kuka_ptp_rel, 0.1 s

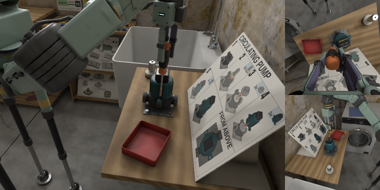R joints 28 117 -64 92 -60 112 -98, 624 190 242, 0 0 -100, 10 100 0, 31. Torso joints 602. Base. Camera 790 -364 511, -31 74 -60, 92 40 2

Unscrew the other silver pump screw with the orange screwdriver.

PTP_REL {A1 0.52, A2 1.31, A3 -1.16, A4 0.04, A5 1.01, A6 -1.16, A7 11.85}
GRIP(21.6)
